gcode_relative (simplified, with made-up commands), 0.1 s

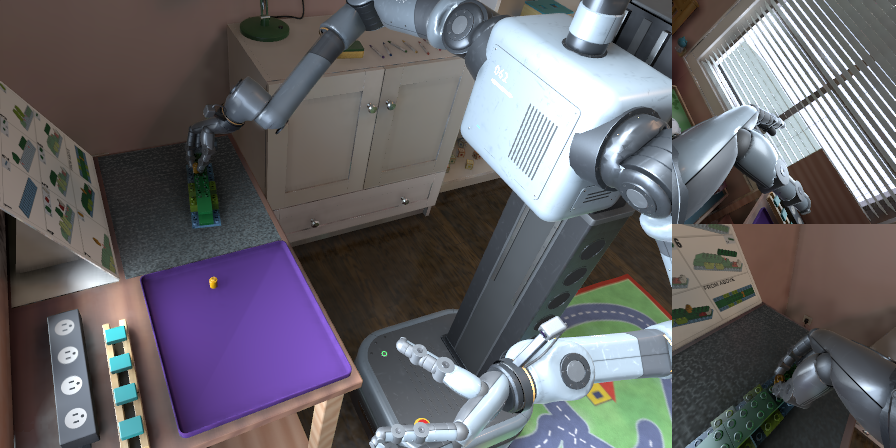R 585 -455 61, 34 30 -89, 36 -92 -17, 2, tips 16 32 123, 24 56 124, 6 45 63, -14 43 56. L 498 320 297, 78 -62 3, -62 -78 8, 96, tips 17 13 122, 29 -106 123, 6 -107 125, -18 -107 121. Base. Camera 731 543 849, -34 -63 -70, -92 38 10

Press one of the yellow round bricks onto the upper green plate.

T1 G91 G1 X-0.4 Y-0.2 Z-0.9 A0.0 B0.0 C0.0 S0.0
